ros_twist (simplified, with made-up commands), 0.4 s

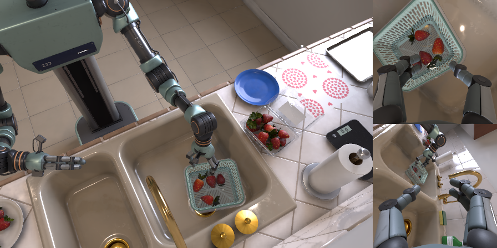R 534 -96 347, 43 88 -19, 42 -1 91, 58, tips 0 -38 146, 12 37 147, -12 37 147. L 680 292 142, 31 -15 -94, -79 -59 -17, 57, tips 0 38 145, 12 -36 146, -12 -37 146. Camera 957 64 1167, -41 23 -88, 47 88 1

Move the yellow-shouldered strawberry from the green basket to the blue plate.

right_twist: {linear: {x: 0.000, y: 0.000, z: 0.000}, angular: {x: 0.00, y: 0.00, z: 0.00}}
right_gripper: {position: 0.059}
right_thumb: {thumb_x: 0.000, thumb_y: 0.000, thumb_z: 0.000}
right_index: {index_x: 0.000, index_y: 0.000, index_z: 0.000}
right_middle: {middle_x: 0.000, middle_y: 0.000, middle_z: 0.000}
left_twist: {linear: {x: 0.007, y: -0.002, z: -0.018}, angular: {x: -0.07, y: 0.01, z: -0.07}}
left_gripper: {position: 0.058}
left_thumb: {thumb_x: 0.000, thumb_y: 0.000, thumb_z: 0.000}
left_index: {index_x: 0.000, index_y: 0.000, index_z: 0.000}
left_middle: {middle_x: 0.000, middle_y: 0.000, middle_z: 0.000}
